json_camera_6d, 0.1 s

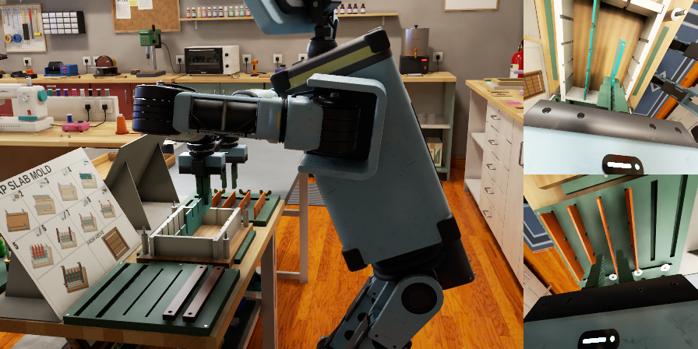R -99 30 1720, 2 96 27, -98 -3 19, 20. L -148 65 1450, 3 97 26, 98 2 -18, 3. Base. Camera 555, -2 -96 -26
{"right": {"position": [-0.099, 0.030, 1.720], "rotation": [-0.192, 0.265, -0.945, -0.981, -0.029, 0.192], "gripper": 0.020}, "left": {"position": [-0.148, 0.065, 1.450], "rotation": [0.183, -0.258, 0.949, 0.983, 0.022, -0.184], "gripper": 0.003}, "base": [0.000, 0.000, 0.000]}

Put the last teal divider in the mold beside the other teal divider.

{"right": {"position": [-0.099, 0.030, 1.720], "rotation": [-0.192, 0.264, -0.945, -0.981, -0.030, 0.191], "gripper": 0.020}, "left": {"position": [-0.141, 0.060, 1.486], "rotation": [0.184, -0.261, 0.948, 0.983, 0.025, -0.184], "gripper": 0.000}, "base": [0.000, 0.000, 0.000]}
